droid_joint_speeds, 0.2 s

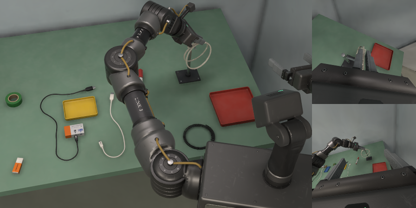R joints 170 15 -122 144 -33 -33 17, 432 -27 1300, 81 52 -26, 50 -85 -15, 110. L joints 96 36 -90 60 -53 25 -111, 750 244 1048, 40 -60 -69, -83 -56 1, 10. Torso joints 705. Camera -670 191 2336, 64 10 -76, 16 -99 1

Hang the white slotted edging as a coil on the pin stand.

[0.02, -0.02, 0.01, 0.00, 0.00, 0.00, 0.02, 0.00, -0.03, -0.19, -0.17, -0.50, 0.07, 0.25, -0.25, 0.93, 0.000]
